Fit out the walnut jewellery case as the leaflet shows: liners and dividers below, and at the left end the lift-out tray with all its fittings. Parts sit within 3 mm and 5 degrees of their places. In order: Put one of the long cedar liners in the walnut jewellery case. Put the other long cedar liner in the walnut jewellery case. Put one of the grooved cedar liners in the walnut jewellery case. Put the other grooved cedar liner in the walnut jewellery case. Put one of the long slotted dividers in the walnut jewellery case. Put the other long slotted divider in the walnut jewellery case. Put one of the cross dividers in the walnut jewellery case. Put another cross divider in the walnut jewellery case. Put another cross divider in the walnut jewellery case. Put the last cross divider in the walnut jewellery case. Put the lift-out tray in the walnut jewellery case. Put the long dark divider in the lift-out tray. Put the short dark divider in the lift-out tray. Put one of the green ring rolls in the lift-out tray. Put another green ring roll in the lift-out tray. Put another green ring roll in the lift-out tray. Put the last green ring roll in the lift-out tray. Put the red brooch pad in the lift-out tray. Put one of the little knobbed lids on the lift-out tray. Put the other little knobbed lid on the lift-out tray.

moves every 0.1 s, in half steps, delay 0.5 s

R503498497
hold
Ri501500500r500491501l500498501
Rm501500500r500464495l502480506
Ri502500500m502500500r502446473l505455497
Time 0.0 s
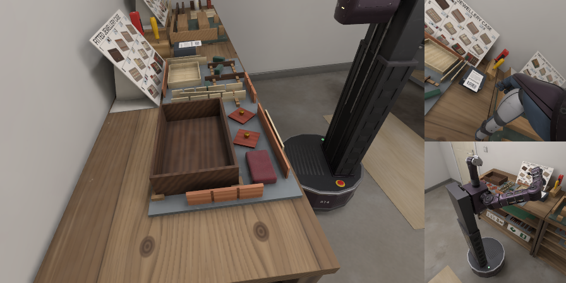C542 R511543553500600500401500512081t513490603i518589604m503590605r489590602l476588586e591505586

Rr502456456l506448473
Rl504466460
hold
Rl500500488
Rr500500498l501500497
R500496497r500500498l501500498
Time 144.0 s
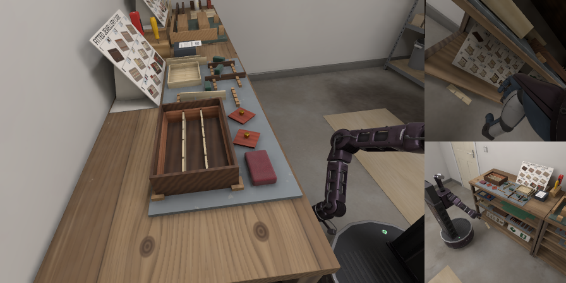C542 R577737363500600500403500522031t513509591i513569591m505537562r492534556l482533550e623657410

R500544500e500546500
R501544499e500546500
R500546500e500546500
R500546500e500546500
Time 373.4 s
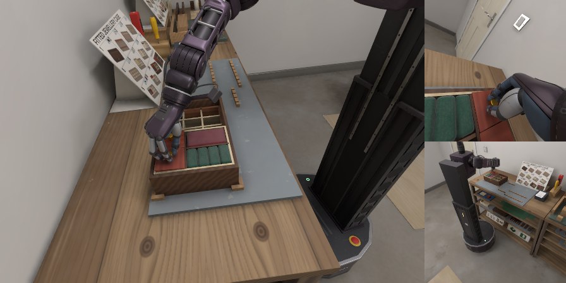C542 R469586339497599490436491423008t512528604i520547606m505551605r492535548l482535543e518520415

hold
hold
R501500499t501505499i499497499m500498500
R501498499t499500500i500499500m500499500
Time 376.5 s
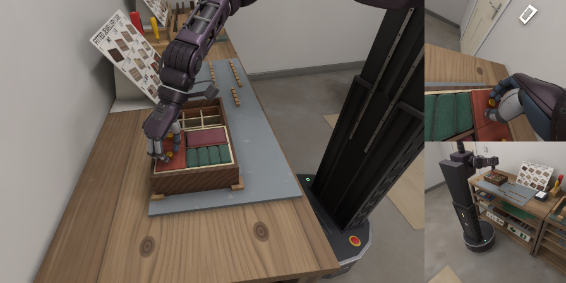C542 R469585340500600500436500423023t513521605i520557605m505557605r492534555l482533550e518518410

R514498512
R511500509
hold
R503498500
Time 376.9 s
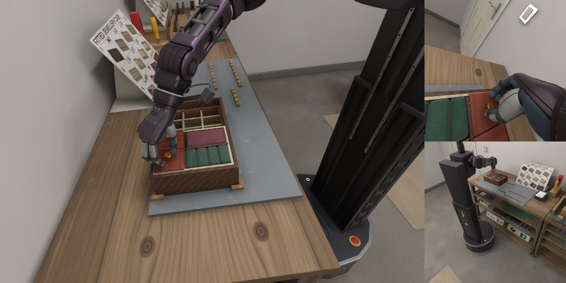C542 R467586338500600500436500423024t513520605i520557605m505557605r492534555l482533550e520519405

hold
hold
hold
R503466500t500493500i500506500m500507500
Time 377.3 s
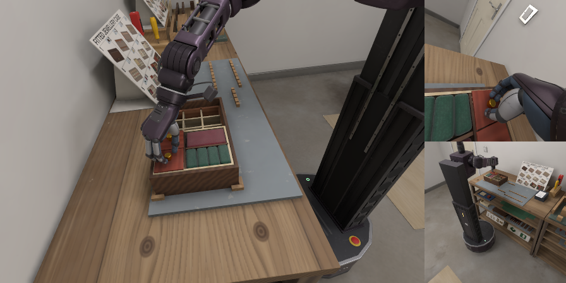C542 R469586339500600500436500423022t513522605i520557605m505557605r492534555l482533550e519518409

R506432500e478452526
R517412506e470434539
R534416513
R553424522
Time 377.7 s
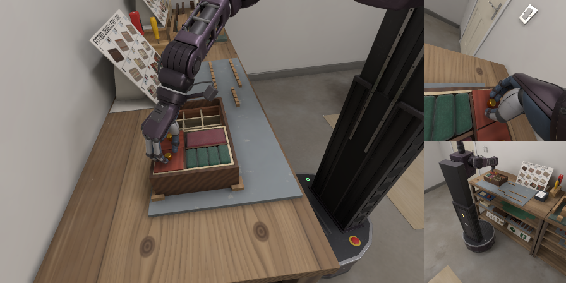C542 R469585340500600500436500423022t513522605i520557605m505557605r492534555l482533550e518518410

R567436528
R575444531501500499500
R574452530
R564460525
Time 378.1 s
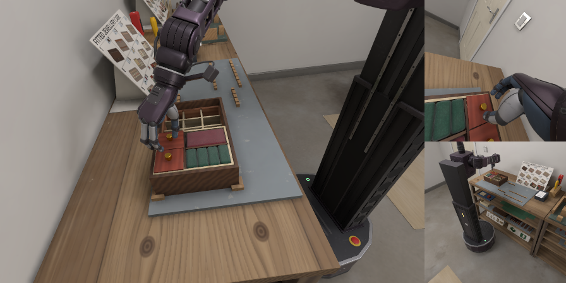C542 R470573340499600500436499423035t513516605i520563605m505563605r492534555l482533550e515510414

R549468517e499474531
R531482510e499482517
hold
hold
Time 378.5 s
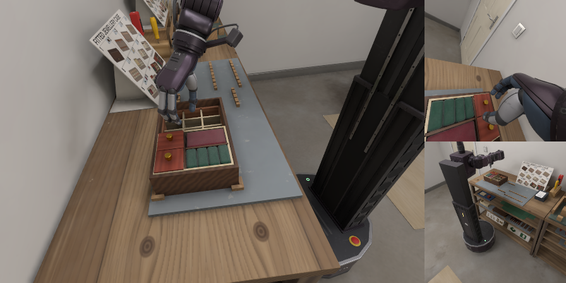C542 R482561346499600500436499423036t513515605i520563605m505564605r492534555l482533550e511500426

hold
hold
hold
hold
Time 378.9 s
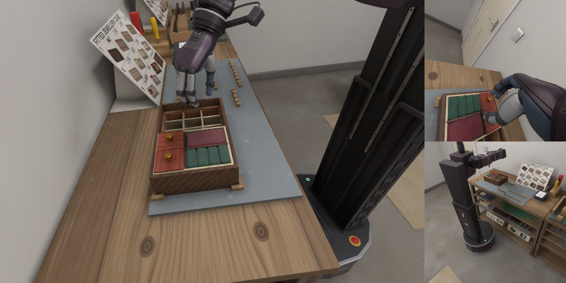C542 R490556349499600500436499423036t513515605i520563605m505564605r492534555l482533550e511495433

hold
hold
hold
hold
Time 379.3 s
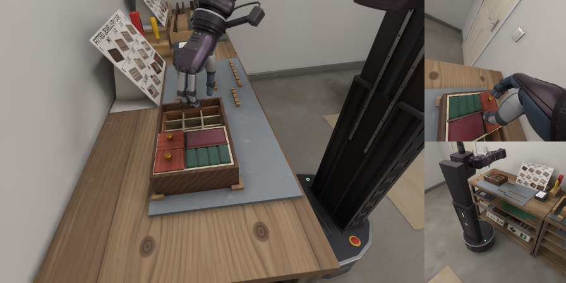C542 R490556349500600500436500423036t513515605i520563605m505564605r492534555l482533550e511495433

hold
hold
hold
hold
